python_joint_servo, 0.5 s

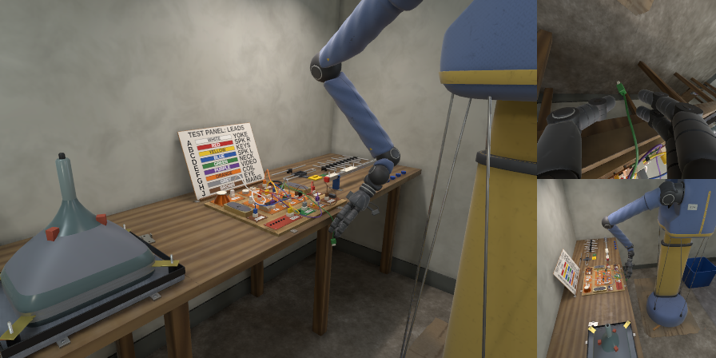R joints -26 63 -89 98 73 -25 26, 21 -556 670, 59 -21 -78, 75 49 44, 35, tips 0 -30 176, 15 28 178, -15 28 178. Torso joints 923. Base. Camera 953 210 1232, -59 -75 -29, -79 61 0
arm.servo_j([-0.452, 1.107, -1.549, 1.707, 1.276, -0.440, 0.450])
arm.gripper.move(0.035)
arm.move_thumb(0.000, -0.030, 0.176)
arm.move_index(0.015, 0.028, 0.178)
arm.move_middle(-0.015, 0.028, 0.178)
torso.move(0.923)
base.move(0.000, 0.000, 0.000)

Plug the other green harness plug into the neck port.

arm.servo_j([-0.427, 1.104, -1.535, 1.661, 1.199, -0.438, 0.526])
arm.gripper.move(0.023)
arm.move_thumb(0.000, -0.023, 0.175)
arm.move_index(0.015, 0.021, 0.177)
arm.move_middle(-0.015, 0.020, 0.177)
